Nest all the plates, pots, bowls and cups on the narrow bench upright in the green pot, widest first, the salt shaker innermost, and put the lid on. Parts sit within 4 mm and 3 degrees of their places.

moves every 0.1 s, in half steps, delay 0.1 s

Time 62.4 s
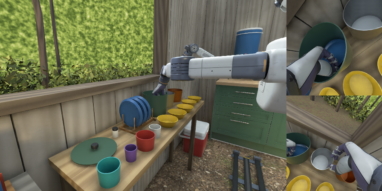C514 R566517530485597479418500557020t515529625i524565626m506564625r490540567l479539560e667508522 L532566480526594478572466439003t516466626i522448624m508448624r489457556l478458551e539504392

Lt499503499i501489501m501489501r500501502l501502503
L500500500t499503499m499489501r500502506l500501503
Lt499502499i500496501m499495501r500501504l501502505
Lt499501499i500501501m498500500l500501503
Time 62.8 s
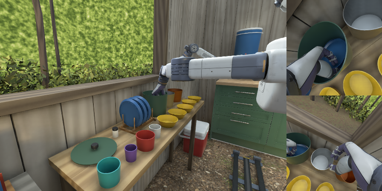C514 R566517530485597479418500557020t515529625i524565626m506564625r490540567l479539560e667508522 L532566480526594478572466440015t515468624i523438625m508437625r490459561l478460555e539505392

Lm499502500r500500502
Ll500500502
L497492501r500500502
L496482503r500500502l501500502
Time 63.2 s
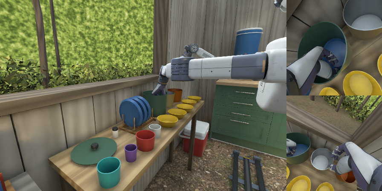C514 R566517530486597479418500557020t515529625i524565626m506564625r490540567l479539560e667509522 L532566480526594478572466440014t515467623i523439626m507439625r490459563l478460557e539504393

L493458505503500504500t499502501r500500502
L489436508507500508500t500499501r500500502l501500501
L490414506512502515500l500500501
L494406499516504522500t501502500i500496500m500497500r500501501e483444473
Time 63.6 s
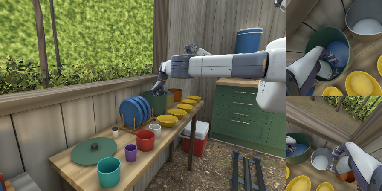C514 R566517530485597479418500557020t515529625i524565626m506564625r490540567l479539560e667509522 L530554482521596482574472438014t515468624i523439626m507439625r490459565l479461559e538499391

L491418482508514527500e481444463
L485446465494528529500e484452462
L480470449479542527500t500501500
L475480440469548529500
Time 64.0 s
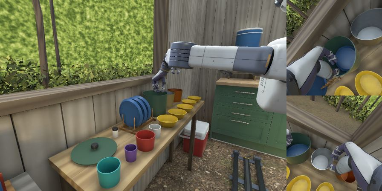C514 R566517530485597479418500557020t515529625i524565626m506564625r490540567l479539560e667509522 L527542477502598481568485428020t515471624i523436626m507436625r490460566l478461559e534489384

L474484434465552529500
L475484432465552529500
L476488431463552528500
L476492431463552528500
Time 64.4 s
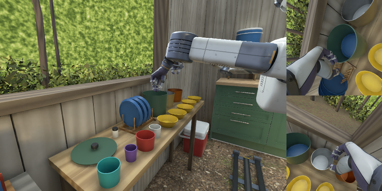C514 R566517530485597479418500557020t515529625i524565626m506564625r490540567l479539560e667509522 L521538463472588463543477413020t515471624i523435626m507436625r490460566l478461559e532484376

L474500430463552528500e488472453
L474506430465552529500
L476514431465550529500
L476520433465548527500
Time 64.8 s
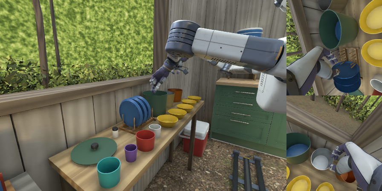C514 R566517530485597479418500557020t515529625i524565626m506564625r490540567l479539560e667508522 L515538448441569458516459410020t515471624i523435626m507436625r490460566l478461559e529479366

L481520447473538522500
L487514464482526513500
L493508483490514506500
hold
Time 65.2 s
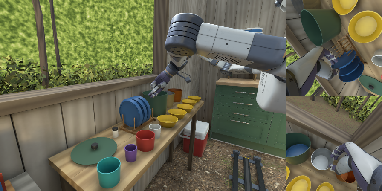C514 R566517530485597479418500557020t515529625i524565626m506564625r490540567l479539560e667508522 L511541438423553464501445416020t515471624i523435626m507436625r490460566l478461559e528479360

hold
L498504499
L495508497
L488514493
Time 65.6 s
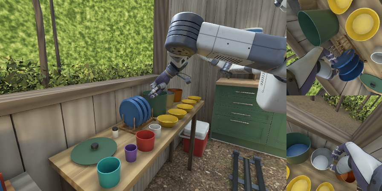C514 R566517530485597479418500557020t515529625i524565626m506564625r490540567l479539560e667508522 L510541438423553465500444417020t515471624i523435626m507436625r490460566l478461559e528479359

L482518491
L479522489
L476524490
L478526491
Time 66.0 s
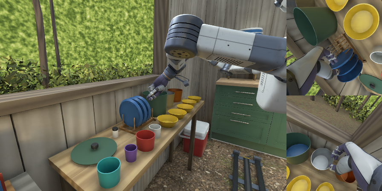C514 R566517530485597479418500557020t515529625i524565626m506564625r490540567l479539560e667508522 L506546436423553465500444417020t515471624i523435626m507436625r490460566l478461559e527482357

L481524490500498500500t500495500i500506500m500505500e497504492
L486516493e499502497
L491508495t500495500i500506500m500505500
Lt500496500i500506500m500506500
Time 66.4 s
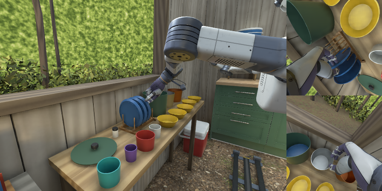C514 R566517530485597479418500557020t515529625i524565626m506564625r490540567l479539560e667508522 L503549434423553464501444417012t515467624i523441626m507440625r490460566l478461559e527483356

Lt500496500i500506500m500505500
Lt500496500i500507500m500506500
Lt500496500m500505500
Lt500496500i500502499m500501499
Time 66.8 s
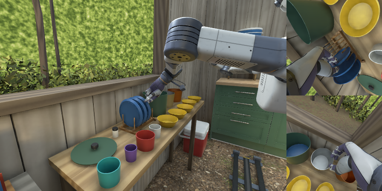C514 R566517530485597479418500557020t515529625i524565626m506564625r490540567l479539560e667508522 L503549434423553464501444417001t515462625i524447626m507446626r490460566l478461559e527483356

L498494499t500496498i499505498m499503498
L498482499t500491497i499506498m499505498r500500498l501500499
L498458499t501490496i499506498m499505498r500500497l501500497
L501432498t501488496i499506498m500505498
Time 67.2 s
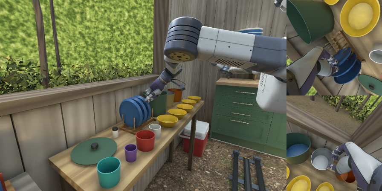C514 R566517530486597479418500557020t515529625i524565626m506564625r490540567l479539560e667508522 L502546434423553464501444417000t515462624i524450625m506448626r490460564l479460558e527481355

L502416501t501486495m500506497r500500497l500500498
L504408505501498498500t502485495m499507496r500500497l500500498e512456495
L506410514507490495500t502484494m499508496l501499498e512458502
L514418530517478489500t503483494i498506498r500499497l501499498e513466518
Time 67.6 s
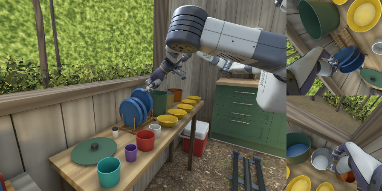C514 R566517530485597479418500557020t515529625i524565626m506564625r490540567l479539560e667508522 L503530435424554464501445416000t515462624i524451625m506447626r490460561l478460555e529473354

L522432548527466483500t503482494m499509496l500499498e512478533
L530444563536458478500t503481493i498507497m499510495r500499498l500500498e514484546
L534456572540454476500i497508497r500499498l500499498
L537464576541454474500t503480492i497509496m499511494
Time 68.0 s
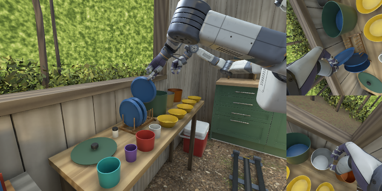C514 R566517530486597479418500557020t515529625i524565626m506564625r490540567l479539560e667508522 L508518445441571460517463409000t515461624i524450626m507447626r490459558l478459553e531470363

L537468576541454474500
L537470576541452474500i497510496r500499499l500500499
L538470574541452474500e520496549
L540470575541452474500
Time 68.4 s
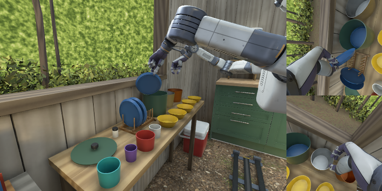C514 R566517530486597479418500557020t515529625i524565626m506564625r490540567l479539560e667508522 L518511463472591470546485413000t515461624i524450626m508447626r490458557l478458551e535470374

L539470572542452477500
L539476572542454477500
L534484563536460478500
L526492550528468481500t504480492m497512494r499499499
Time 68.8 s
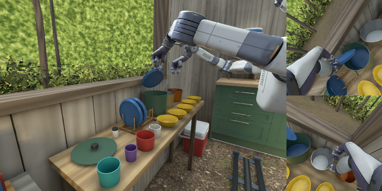C514 R566517530486597479418500557020t515529625i524565626m506564625r490540567l479539560e667508522 L525507477492599489568497427000t515461624i524450626m508447626r490458557l478459551e538471382

L515496531517480489500
L507498513
L504500502503498499500
hold
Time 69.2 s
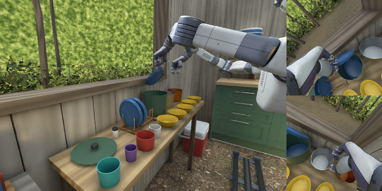C514 R566517530486597479418500557020t515529625i524565626m506564625r490540567l479539560e667508522 L529506483500600499577499436000t516461624i524450626m507448626r489457556l478458551e539472385

hold
L500514500e499498497
L500532500
L498560499
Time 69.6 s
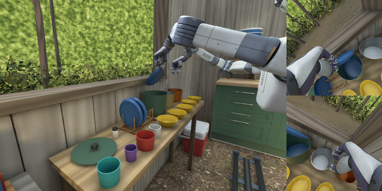C514 R566517530485597479418500557020t515529625i524565626m506564625r490540567l479539560e667508522 L529509483500600500577500436000t516461624i524450626m507448626r489457556l478458551e539472384

L497584496
L496602495
L496606495e483548493
L497608496e488546498
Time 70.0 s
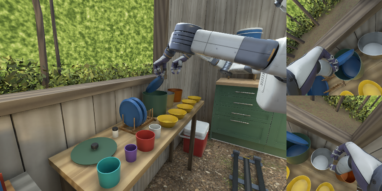C514 R566517530486597479418500557020t515529625i524565626m506564625r490540567l479539560e667508522 L528528482500600500577499436000t516461624i524450626m507448626r489457556l478458551e535481383

L499608497e490546497
L500600496
L500590496498500499500
L505574496496500495500
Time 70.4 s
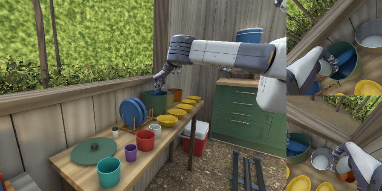C514 R566517530485597479418500557020t515529625i524565626m506564625r490540567l479539560e667509522 L528547481500600499577499436000t516461624i524450626m507448626r489457556l478458551e534491383

L509562496492500489500
L510548494486500484500
L511544497480500478500
L508540497477500474500
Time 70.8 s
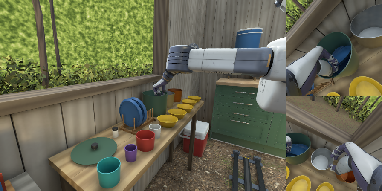C514 R566517530485597479418500557020t515529625i524565626m506564625r490540567l479539560e667509522 L530560480511599490576485437000t516463625i524451625m507450625r489457556l478458551e535498386

L507536499479500475500t502482494i498506498m499506497e517518527
L502524501483500480500t501492498i500501500m500501500
L500516500487500486500t500498499i500497501m500497501
L497506501t500500499i501495501m500496500
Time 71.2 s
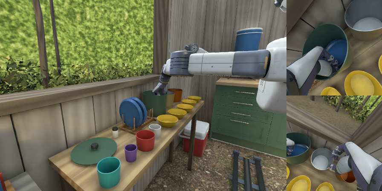C514 R566517530485597479418500557020t515529625i524565626m506564625r490540567l479539560e667509522 L531565479525595479572467439002t516467626i524451625m507449625r489457556l478458551e538501391

Lt500502499i501493501m500495500
Lt499504499i501487500m500490500r500502504l501502502
Li500487499r500501503l501502506
Lt499503498i499494499m500496500r500502507l500500504
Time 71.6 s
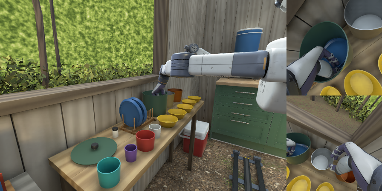C514 R566517530485597479418500557020t515529625i524565626m506564625r490540567l479539560e667509522 L531565480526594478572466440014t516469625i525439625m507440625r490458559l478460554e538501392

Lt498503499i499500500r500500504l500500502
L500492500t498502500i499500501m499500501r501501505l501501504
L498482504t500493499i499501499m499502499l501501503
L494462508504500502500t501485497i499504498m499505498r500500499l501500500
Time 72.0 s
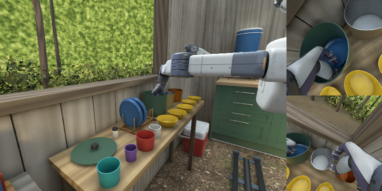C514 R566517530486597479418500557020t515529625i524565626m506564625r490540567l479539560e667509522 L531564480526594478572466440017t515470624i523438626m506439625r490459564l479461558e539500392

L492442511506500505500t502479494i499508497m500508496l501500497
L490424506509502514500t502486495i499506498r500500497l501500497
L491416495511506522500t499511504i501497502m500495503r500500502l500500502e486444475
L489420478507516526500m500493503r500500502e483438464
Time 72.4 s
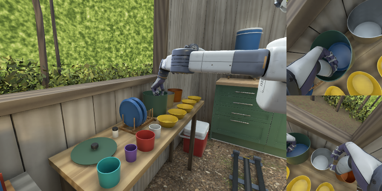C514 R566517530486597479418500557020t515529625i524565626m506564625r490540567l479539560e667508522 L529552481519596482574473438000t516454620i522443623m506445622r490460562l479461556e537493390

L484430462497526528500t499514504i501495502m500493503e483446459
L476448447483538527500t500508501i500496501m500495501r500500502l500500502e484458458
L469466434473546529500i500497500m500497500e484466458
L468480424467550528500e484468453
